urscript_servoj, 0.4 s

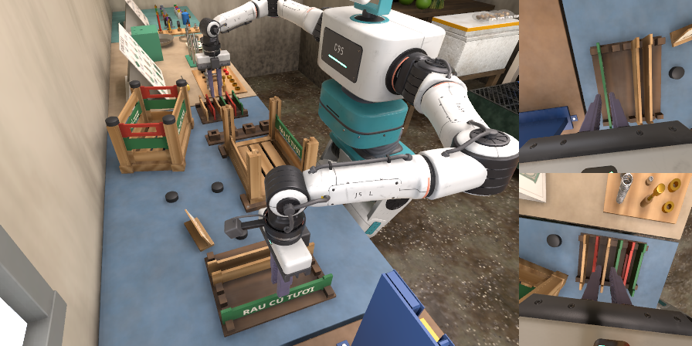R joints 114 76 -122 98 -85 81 -71, 424 -454 90, 0 0 -100, -100 -2 0, 20. L joints 96 66 -101 81 94 -85 17, 487 455 90, 0 0 -100, 2 -100 0, 20. Torso joints 341. Base. Camera 632 772 667, -24 -73 -64, -95 31 -1
servoj([1.9940, 1.3242, -2.1266, 1.7099, -1.4901, 1.4144, -1.2440]) # right
rq_move(214) # right
servoj([1.6699, 1.1469, -1.7638, 1.4216, 1.6323, -1.4788, 0.2924]) # left
rq_move(216) # left
set_torso([0.341])
set_base([0.000, 0.000, 0.0000])

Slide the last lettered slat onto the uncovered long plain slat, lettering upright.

servoj([1.6539, 1.1458, -1.7655, 1.4228, 1.6270, -1.4598, 0.2932]) # left
set_base([0.000, 0.000, 0.0001])
